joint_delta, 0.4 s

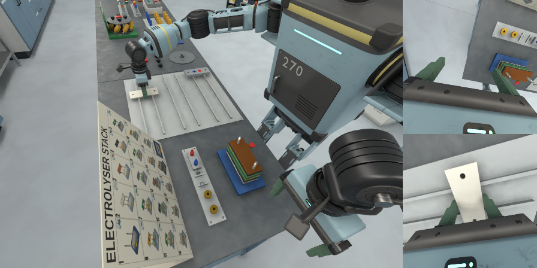R joints 85 46 -83 52 84 -77 15, 569 -464 18, 1 0 -100, -14 -99 0, 55. L joints 120 57 -102 99 99 -91 33, 475 336 226, 0 0 -100, -13 -99 0, 110. Torso joints 495. Base. Camera 713 333 619, -35 -54 -76, -88 48 6

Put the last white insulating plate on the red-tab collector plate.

R554541484620507452555497 L503501501501500499500500 T499 B500500500
